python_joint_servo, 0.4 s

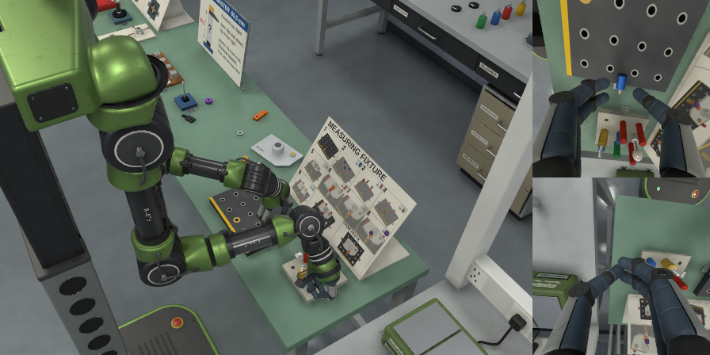R joints 13 -7 102 -37 -79 -112, 424 -364 151, 0 0 -100, -20 98 0, 0, tips 0 -5 145, 12 4 146, -12 4 146. L joints -42 8 75 -34 -59 -121, 472 -55 93, 0 1 -100, 99 10 0, 32, tips 0 25 146, 12 -24 147, -12 -24 147. Torso joints 816. Base. Camera -75 -942 1367, 35 60 -72, 86 -50 0
right.servo_j([0.222, -0.124, 1.787, -0.638, -1.374, -1.958])
right.gripper.move(0.000)
right.move_thumb(0.000, -0.005, 0.145)
right.move_index(0.012, 0.004, 0.146)
right.move_middle(-0.012, 0.004, 0.146)
left.servo_j([-0.726, 0.147, 1.312, -0.591, -1.033, -2.117])
left.gripper.move(0.032)
left.move_thumb(0.000, 0.025, 0.146)
left.move_index(0.012, -0.024, 0.147)
left.move_middle(-0.012, -0.024, 0.147)
torso.move(0.816)
base.move(0.000, 0.000, 0.000)

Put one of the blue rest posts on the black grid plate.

right.move_thumb(0.000, -0.003, 0.145)
right.move_index(0.012, 0.002, 0.146)
right.move_middle(-0.012, 0.002, 0.146)
left.servo_j([-0.728, 0.166, 1.227, -0.584, -0.939, -2.132])
